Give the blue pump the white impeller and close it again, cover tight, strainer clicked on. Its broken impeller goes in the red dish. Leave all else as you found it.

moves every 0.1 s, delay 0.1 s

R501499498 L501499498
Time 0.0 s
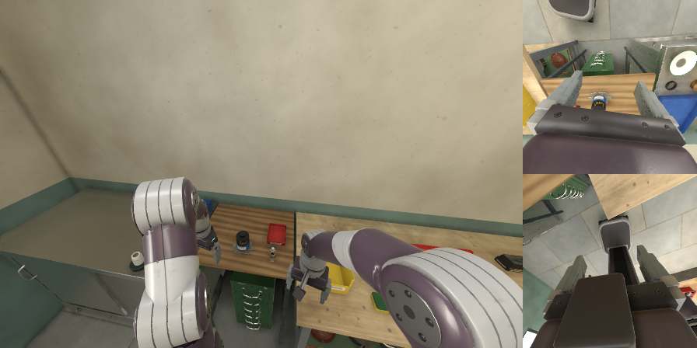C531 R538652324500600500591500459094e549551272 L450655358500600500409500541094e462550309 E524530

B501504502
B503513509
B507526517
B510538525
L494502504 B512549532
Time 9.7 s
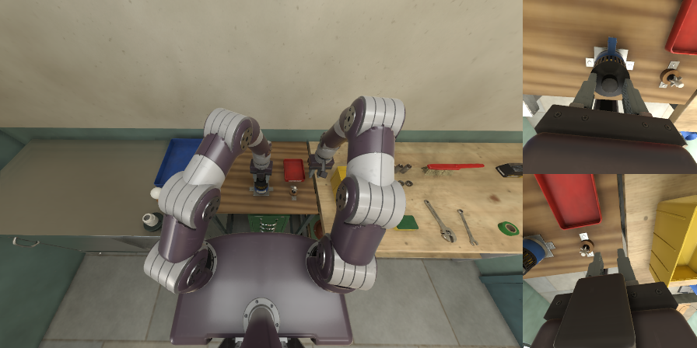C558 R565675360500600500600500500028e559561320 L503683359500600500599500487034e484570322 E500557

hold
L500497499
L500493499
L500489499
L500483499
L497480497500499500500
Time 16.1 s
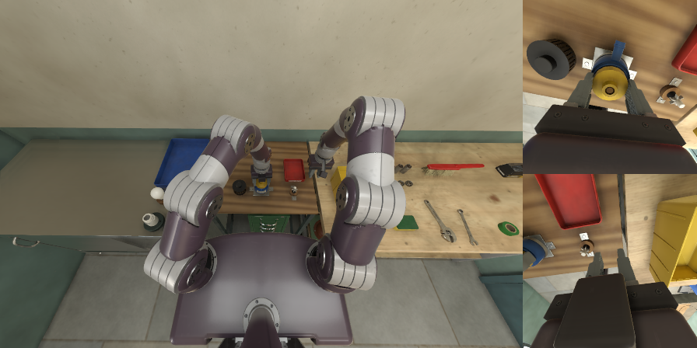C558 R565675360500600500600500500028e559561320 L503692359500600500599500513058e486577325 E500557

L500499499501445500500
L500499499501445500500
L500499499500446500500
L500499499500446500500
L500499499500445500500
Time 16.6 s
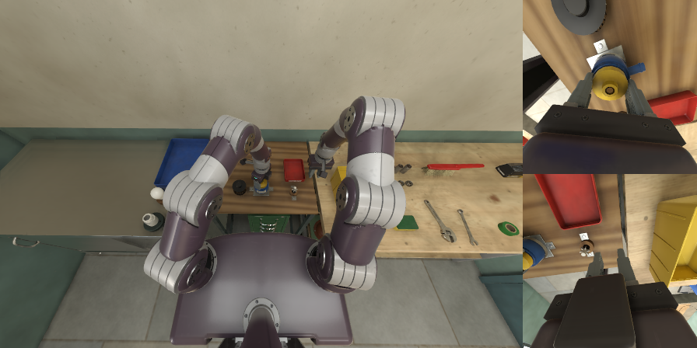C558 R565675360500600500600500500028e559561320 L503692359500600500545500589058e486577324 E500557

L500499499500446500500
L500500500500446500500
L500500500500445501500
L499500500500446501500
L499500500501446500500
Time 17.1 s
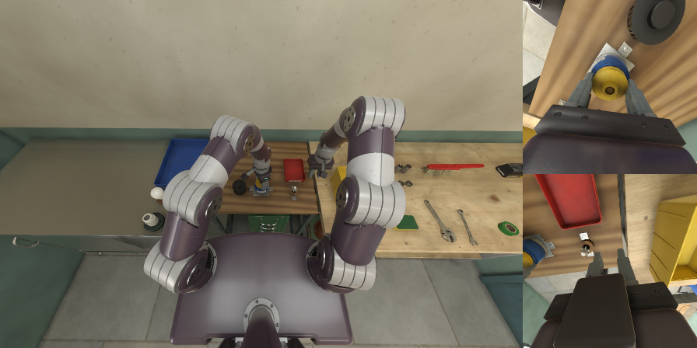C558 R565675360500600500600500500028e559561320 L503692360500600500450500587058e486577325 E500557

Re500501500 L499500500501446500500e501498503
L499500500501446501500
L499500500500446501500
L499500500500445501500
L499500499500446501500
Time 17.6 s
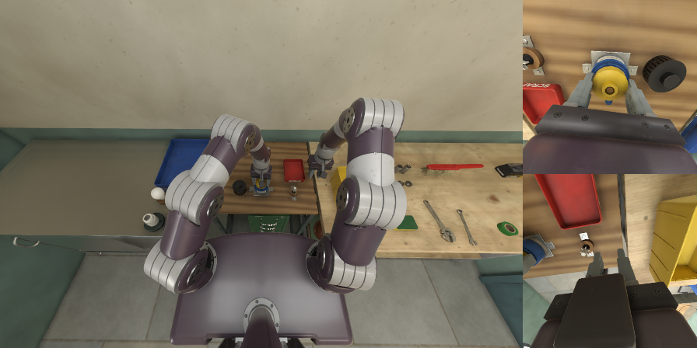C558 R565676360500600500600500500028e559562320 L503692360501600500400501507058e486577326 E500557

L499500499500445501500
L499500499500446501500
L499500499500446501500
L499500499500446501500
L499500499500446501500
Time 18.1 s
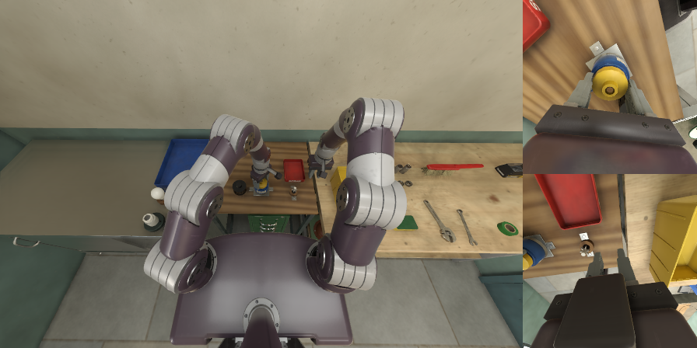C558 R565675360500600500600500500028e559562320 L503692360501600500439501421058e485577325 E500557

L499500499500445501500
L499500499499446500500
L499500499500446500500
L499500499500450500500
L499500499500459500500
